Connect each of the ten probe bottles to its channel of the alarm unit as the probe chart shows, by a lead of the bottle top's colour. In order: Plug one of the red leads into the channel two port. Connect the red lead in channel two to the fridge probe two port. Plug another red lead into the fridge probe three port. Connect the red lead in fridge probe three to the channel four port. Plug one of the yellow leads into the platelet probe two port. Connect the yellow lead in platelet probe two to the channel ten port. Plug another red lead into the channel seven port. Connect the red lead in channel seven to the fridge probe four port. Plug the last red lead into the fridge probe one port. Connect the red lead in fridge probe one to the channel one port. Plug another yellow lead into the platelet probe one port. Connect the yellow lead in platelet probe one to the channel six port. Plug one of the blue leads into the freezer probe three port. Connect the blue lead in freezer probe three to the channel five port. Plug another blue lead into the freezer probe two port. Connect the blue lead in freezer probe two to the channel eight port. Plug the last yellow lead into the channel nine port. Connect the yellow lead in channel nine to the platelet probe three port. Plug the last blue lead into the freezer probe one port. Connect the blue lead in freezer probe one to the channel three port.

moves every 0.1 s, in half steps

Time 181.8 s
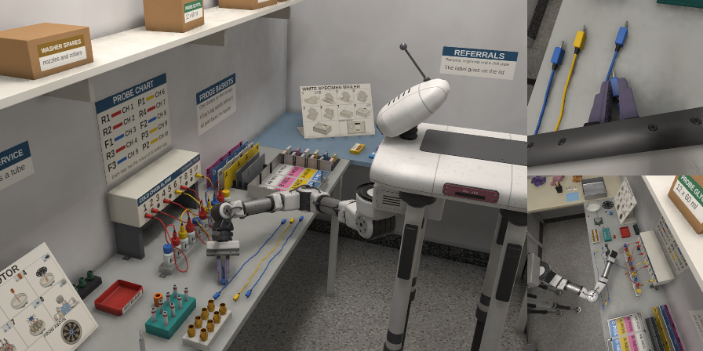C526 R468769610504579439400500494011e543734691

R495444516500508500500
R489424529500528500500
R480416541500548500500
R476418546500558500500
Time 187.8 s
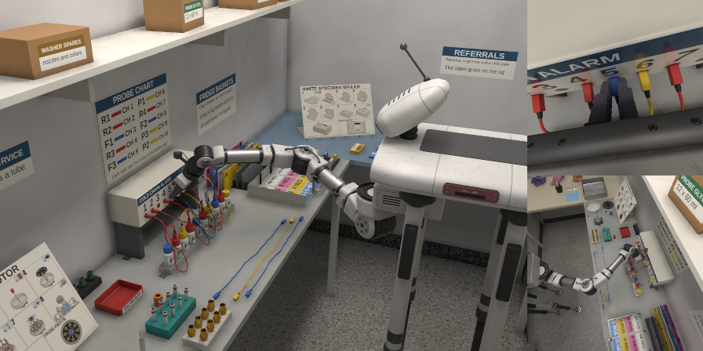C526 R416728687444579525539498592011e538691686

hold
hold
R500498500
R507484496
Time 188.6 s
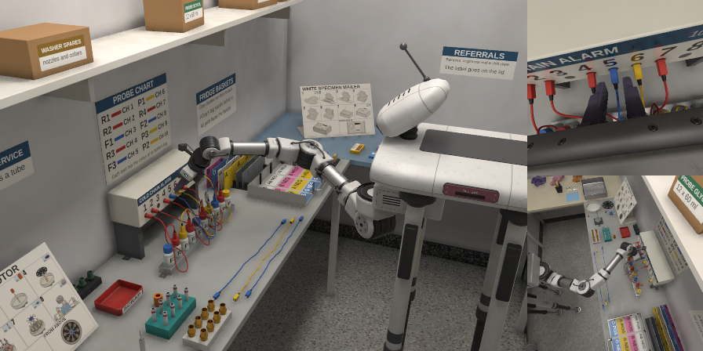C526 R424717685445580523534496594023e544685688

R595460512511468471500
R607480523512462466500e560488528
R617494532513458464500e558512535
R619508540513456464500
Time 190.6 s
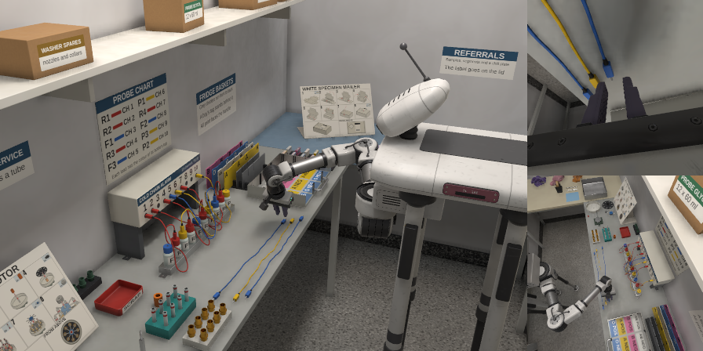C526 R521763712518591538410500544023e597692705

hold
R500502500
hold
hold
R502508499
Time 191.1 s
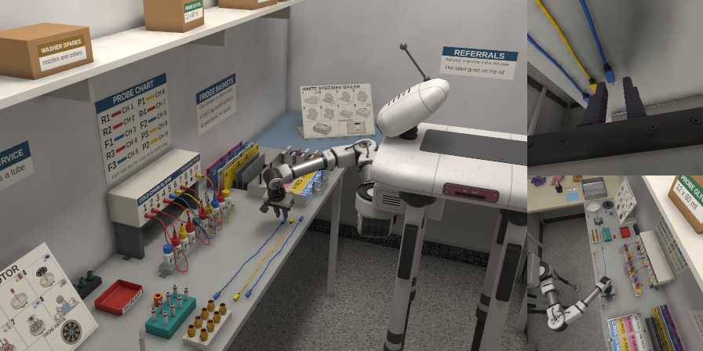C526 R521765712518591538410499544023e597692705

R505524496501500497500
R505532496
R501528497
R500516500
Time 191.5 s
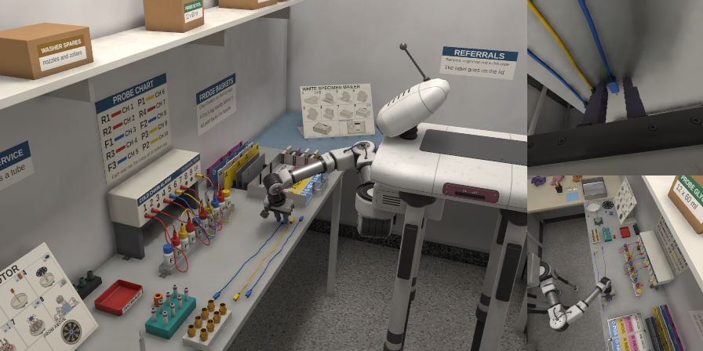C526 R522770712519590539410500544023e596695705

hold
R500504500
hold
R500504500500500500477
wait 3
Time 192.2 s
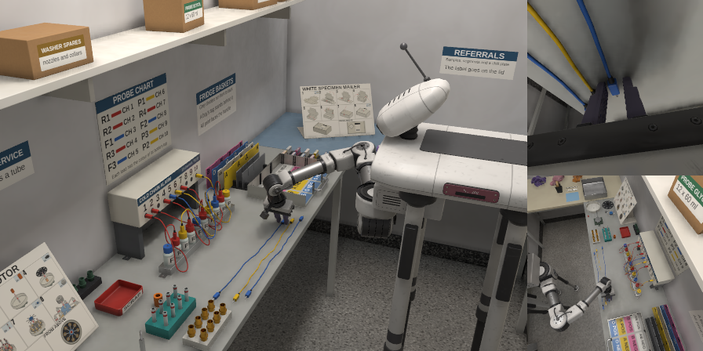C526 R522771712520590539410500544023e596695705

hold
hold
hold
R495488498
R489462493499502503500
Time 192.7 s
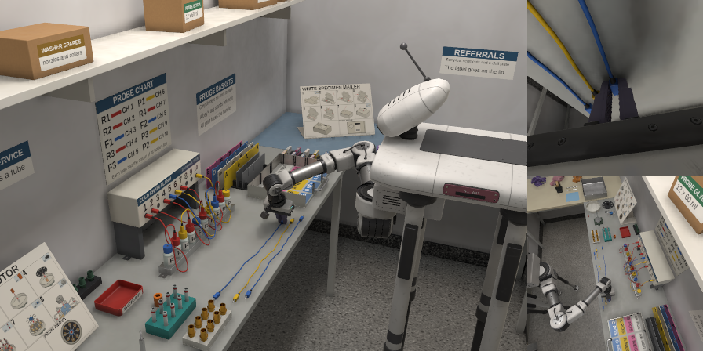C526 R521770711519590539410500544011e596694705

R482436483492510513500
R473424471484520529500e530492496
R464422462481526538500e535504498
R455430454478528541500
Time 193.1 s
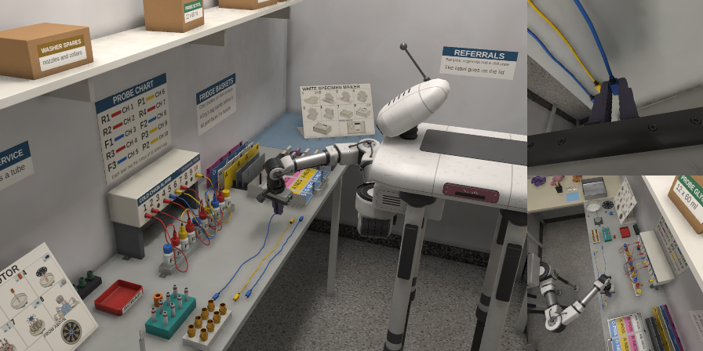C526 R516755705506596529417489555011e601692704

R448438448476528542500
R446446447477528544500
R441452444477530544500
R436456444477530544500
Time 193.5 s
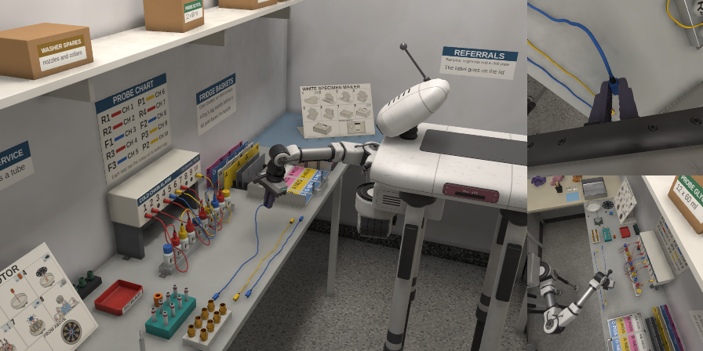C526 R504743694480597514438476574011e604696705

R433462445477528544500
R429466446477528544500
R426470449477528544500
R423474452478530546500
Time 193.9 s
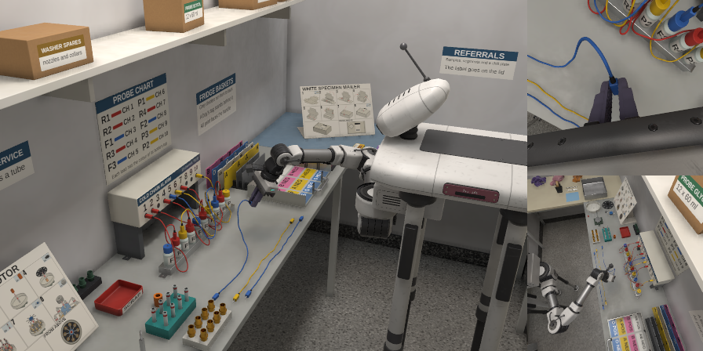C526 R488735682452587506464474589011e601702706

R421478455478530546500
R418480458477528544500
R413484462477528544500
R411490469478530546500
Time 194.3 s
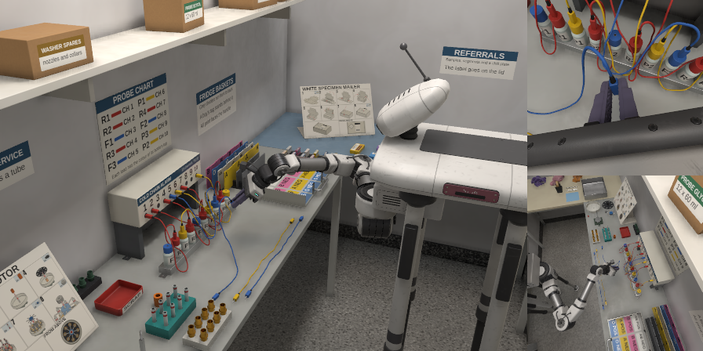C526 R470731673427568506492483598011e593710708

R407494477479530545500
R401494483479530543500
R403498499484522533500
R408504516493512517500
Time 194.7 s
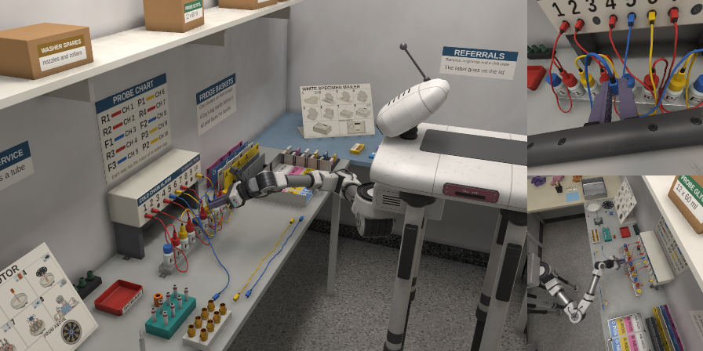C526 R450730670412546514515498599011e577726706

R426516532
R450528540501502502500
R472536537
R489540525
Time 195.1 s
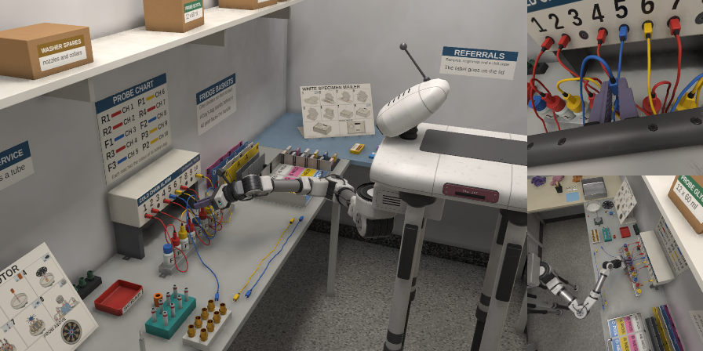C526 R439734676411544515517500599011e571730704

R499530511
R501514504
hold
hold
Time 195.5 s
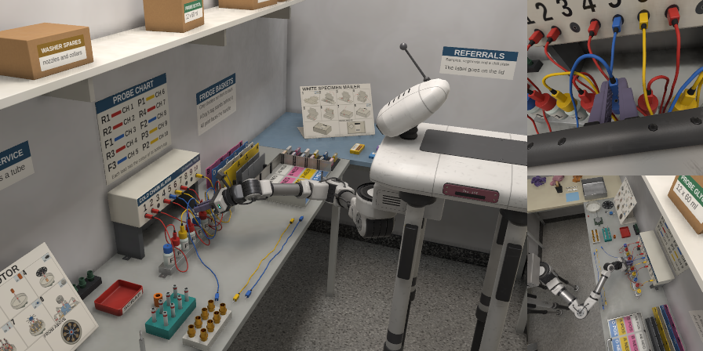C526 R438739678411544516517499599011e572733704

hold
R499502498
R500506494
R499510492501500497500
R499510492e496496499
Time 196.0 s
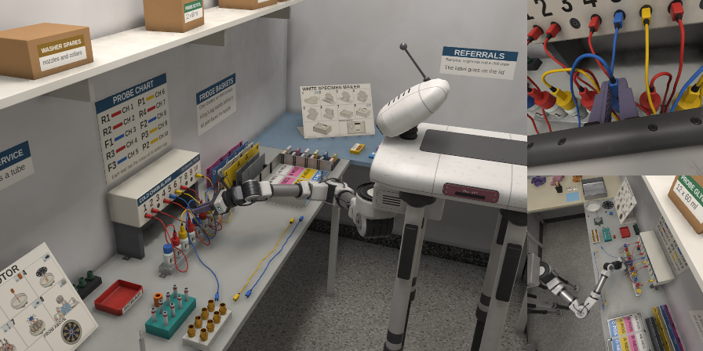C526 R438740677412544516517499599011e571733703

R498508494e498496501
R499510498
R500512500
R500512500
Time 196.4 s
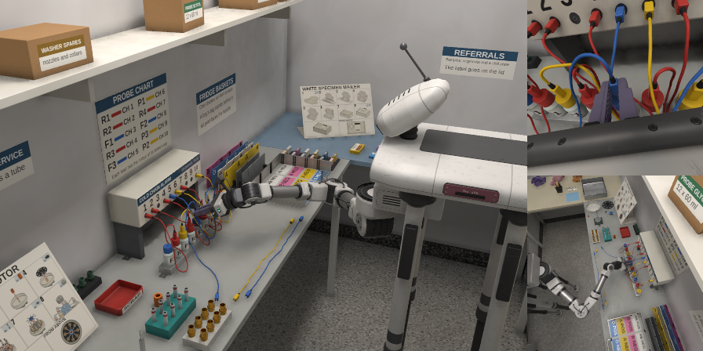C526 R438742676412544516517499599011e571733703

R500514500
R501516502
R501518502
R501518502
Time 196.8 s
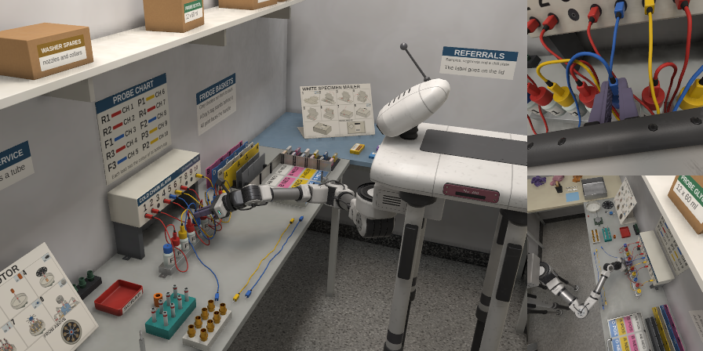C526 R438743676411543516517498599011e572735703

R499522503
R499524503
R499528503
R499526503
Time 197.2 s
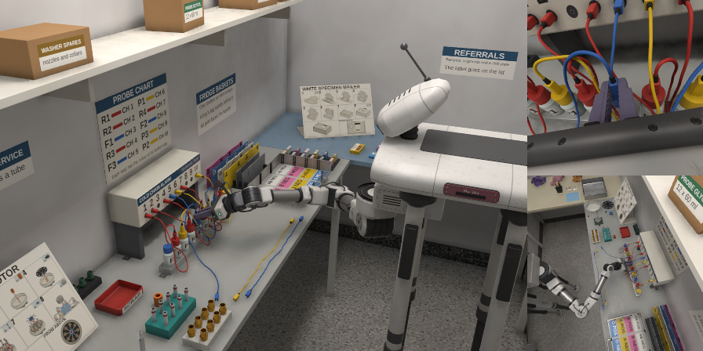C526 R438745676411542516517499599011e572737703

R499530503
R499534503
R496504501499500498500
R498506501498500494500
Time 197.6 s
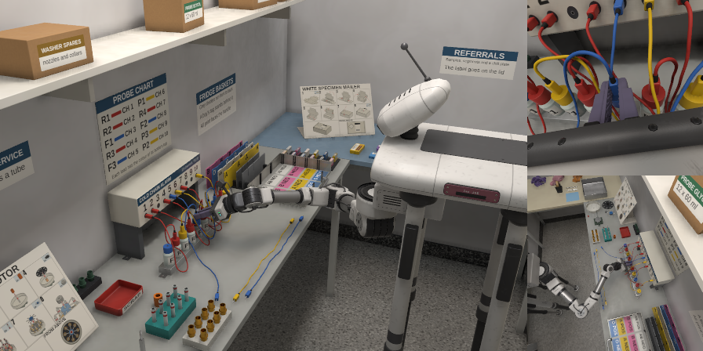C526 R438745676411542515516499599011e572738702

hold
hold
hold
hold
R500502500500500500500
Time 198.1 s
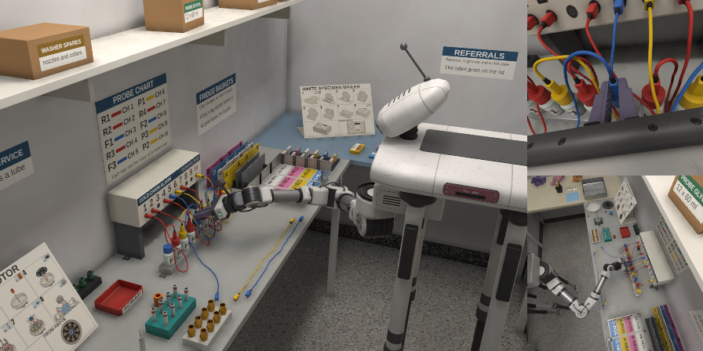C526 R438745676411543515516499599011e572737702

hold
hold
hold
R500500500
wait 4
R500500500500500500515
hold
hold
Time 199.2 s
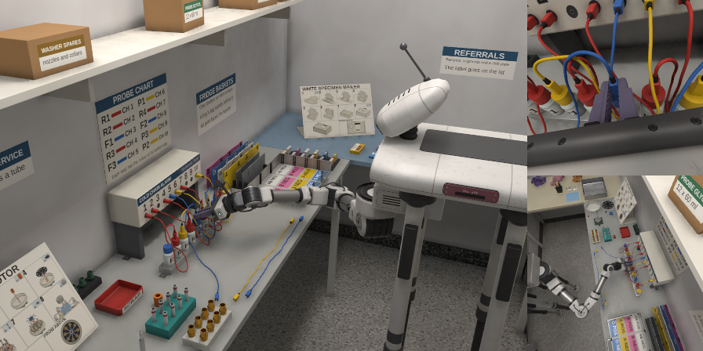C526 R438745676411543515516499599011e572738702

hold
hold
hold
R512494498501500497500
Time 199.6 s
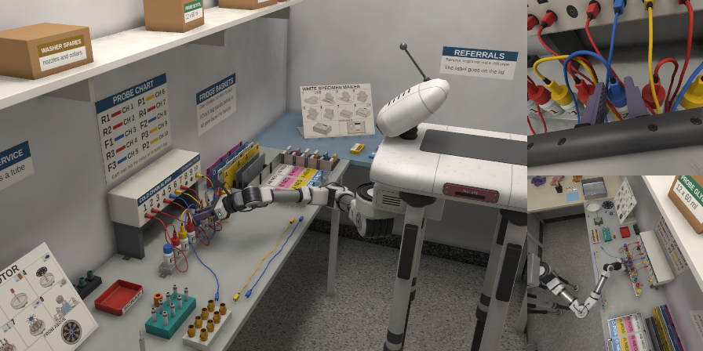C526 R438745676411543515516499599026e572737702

R532482495501500496500
R554464490502490493500
R573446479504470492500
R576444463507456489500
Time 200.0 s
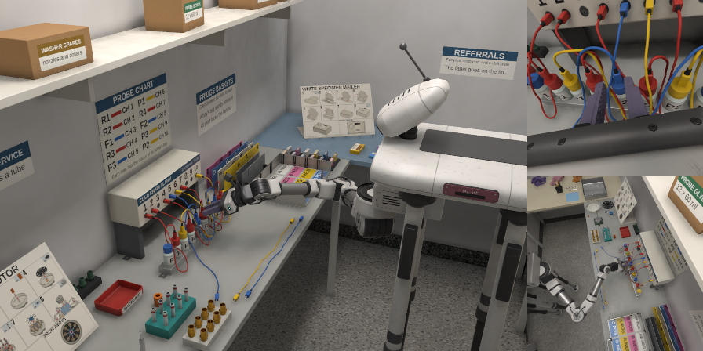C526 R448738674412546508507497600026e581730706

R567450448509452489500
R547462427510448486500
R528476408510444486500
R511488397510444486500
